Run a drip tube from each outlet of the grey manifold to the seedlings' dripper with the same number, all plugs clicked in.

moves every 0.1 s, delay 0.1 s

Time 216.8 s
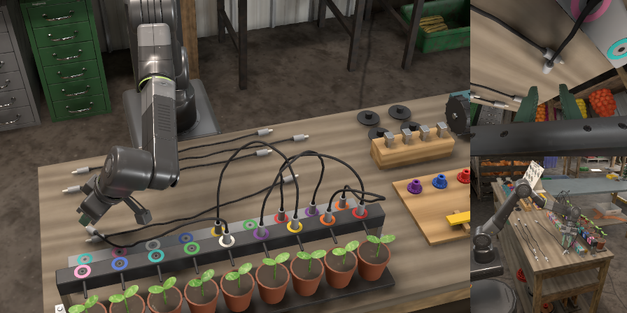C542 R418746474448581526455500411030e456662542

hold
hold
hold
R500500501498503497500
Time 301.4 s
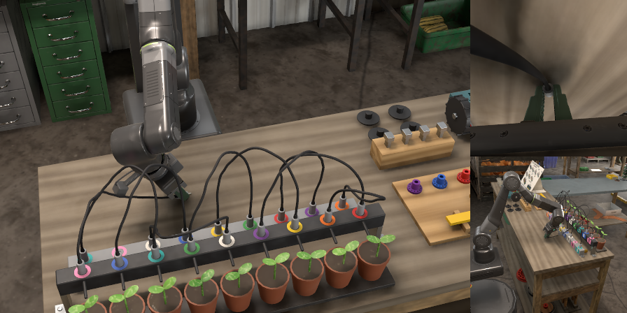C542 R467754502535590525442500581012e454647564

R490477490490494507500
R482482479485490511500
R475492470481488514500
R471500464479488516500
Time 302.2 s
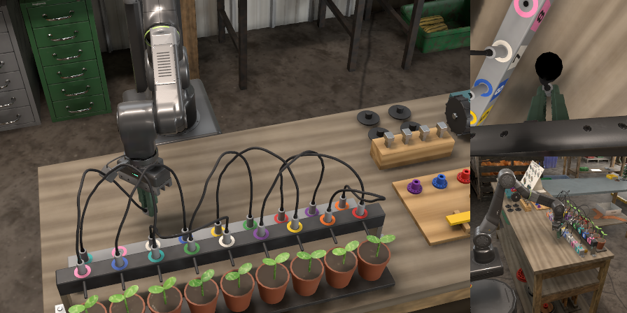C542 R449746478500599483418510557009e455644570

R478480460477486516500
R479479461478487516500
R481484464479488515500
R484492470480489514500
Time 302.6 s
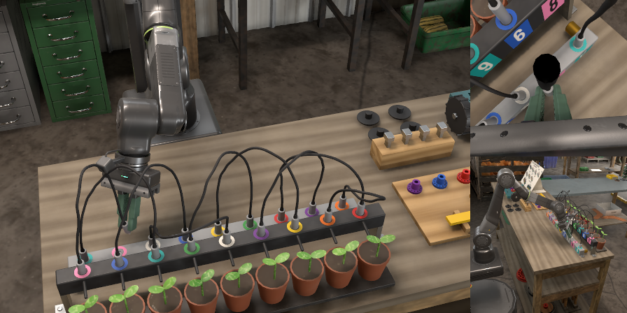C542 R439738459485584448406504535012e455644570

R491502482486492509500
R498509494493495504500
R500508500
hold
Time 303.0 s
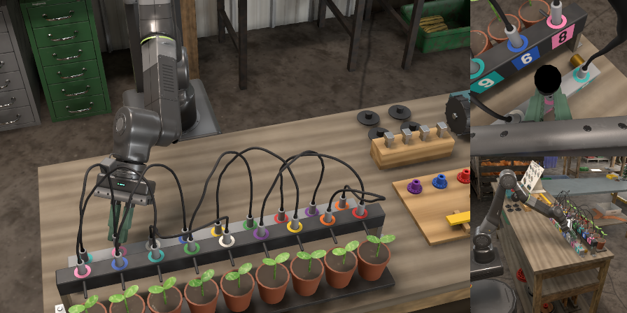C542 R437740454483575436404500526012e454645568

hold
hold
R500503502
R500506502
R500507502499500499500
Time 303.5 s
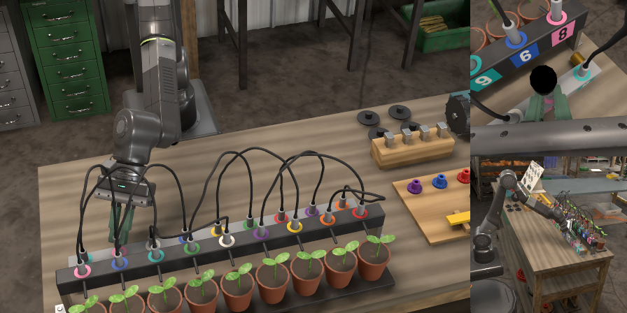C542 R437741454483575436404500526012e454645567

R500506501
R500506501500500500500
R500509501
R500514501501500500500
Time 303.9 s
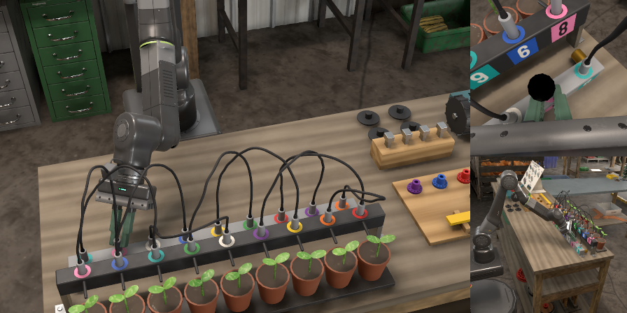C542 R437744454483574435404501526012e453646566

R500518500502500499500
R500521500503500499500
R500524500
hold
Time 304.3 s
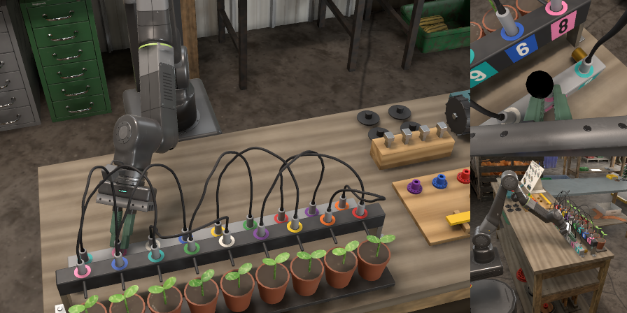C542 R437745454483573434403502526013e453647564

R500519501
R500509501
R500501501502501500500
R500499501
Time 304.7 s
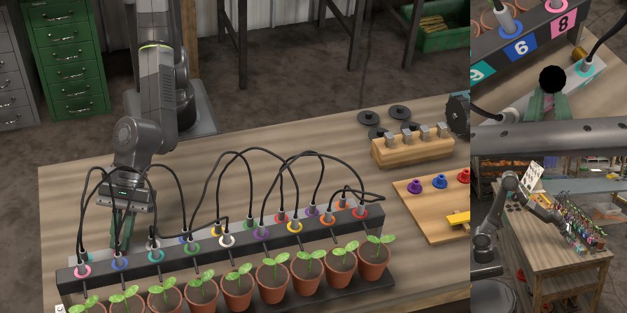C542 R437746454483574435404501526013e453647565

R500498501501500500500
hold
hold
R500498501499500500517
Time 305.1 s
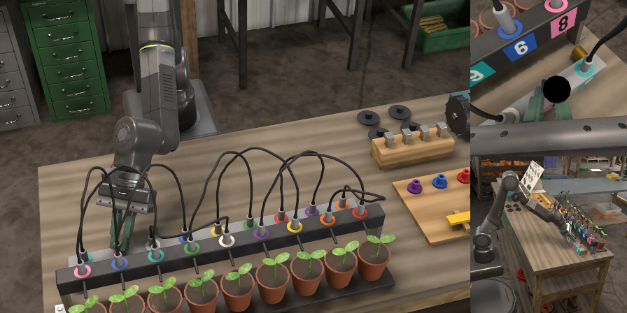C542 R437746454483575436404501526013e453647565

hold
hold
hold
R501499502
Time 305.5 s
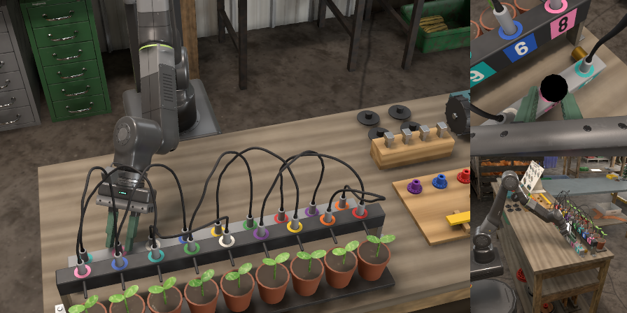C542 R437745454483574435404501527030e453646565

R502495507
R504489514
R507481525500500500500
R509477534
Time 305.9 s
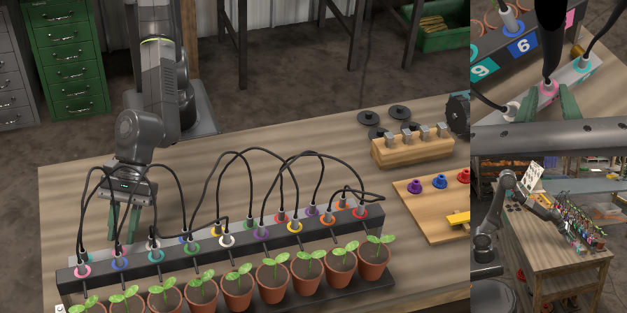C542 R439741460483574435404501527030e454643572

R509475539
R508476540
R505472537
R503468534
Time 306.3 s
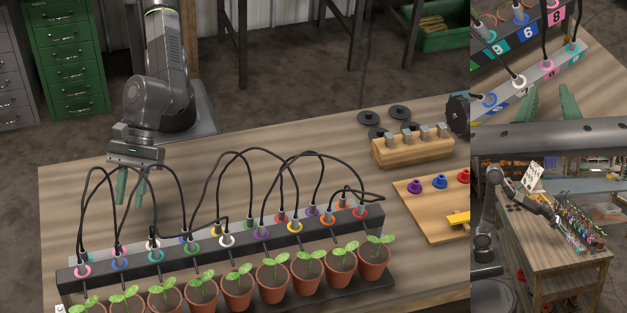C542 R441732475483574435404501526030e453639586

R500465531
R498465527
R498471519
R499480511
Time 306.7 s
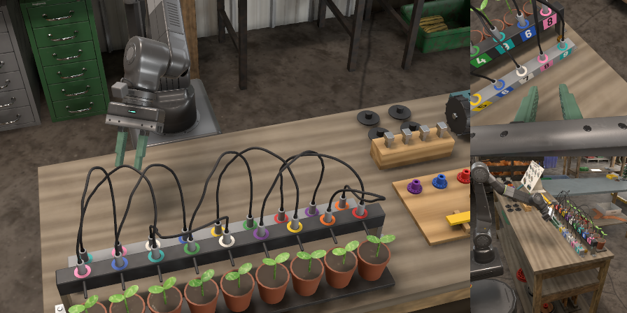C542 R441716488483574435404501526030e450635609

R499490505
hold
hold
hold
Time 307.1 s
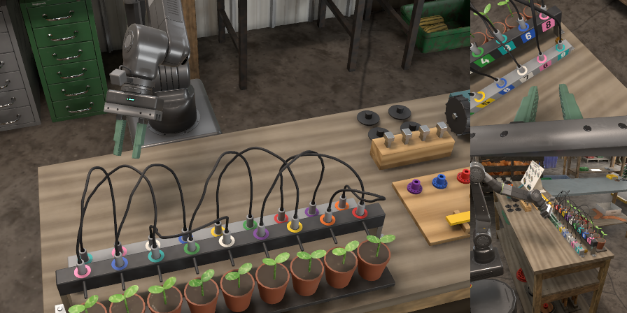C542 R441713489483574435404501526030e450635612

hold
hold
R500500500
hold
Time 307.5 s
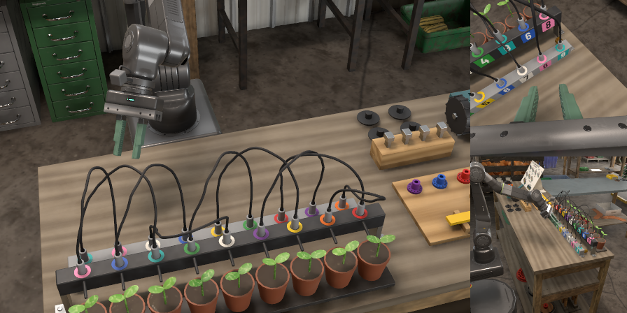C542 R441713489483574435404501526030e450635612

hold
R500500500
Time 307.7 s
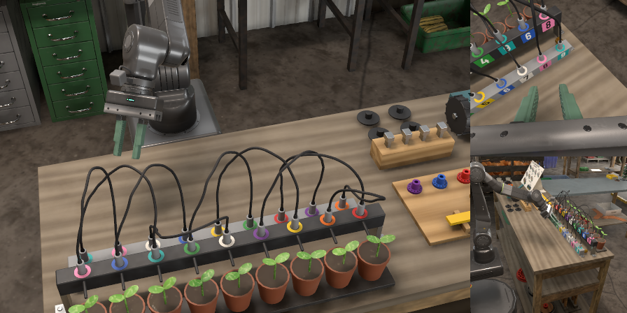C542 R441713489483574435404501526030e450635612

done
